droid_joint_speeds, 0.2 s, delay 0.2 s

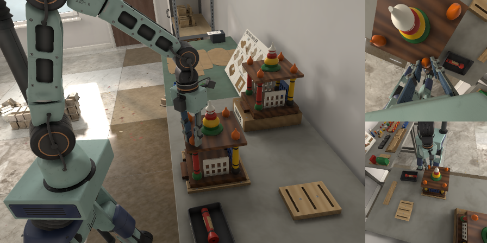R joints -31 12 -9 121 3 47 148, 387 157 214, 0 1 -100, 79 -61 0, 29. Torso joints 405. Base. Camera 471 -565 765, -13 82 -55, 99 9 -10

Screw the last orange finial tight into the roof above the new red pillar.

[0.26, -0.01, 0.30, -0.01, -0.11, 0.00, -2.12, 0.70, 0.000, 0.000, 0.000, 0.00]
